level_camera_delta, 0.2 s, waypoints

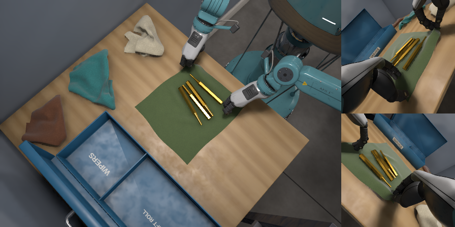R 79 888 458, 0 100 1, -63 1 -78, 0, tips 14 43 123, 19 55 125, 4 52 124. L 225 900 308, 1 100 1, 90 -2 44, 44, tips 15 -17 124, 21 -76 126, 4 -76 125. Base. Camera 1773, 1 96 29, 100 -1 0

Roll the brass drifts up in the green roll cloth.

R500500500500500500501t505528486i501479490m501492496 L500504500500500500501t499500500i500500500m500500500 B500500500
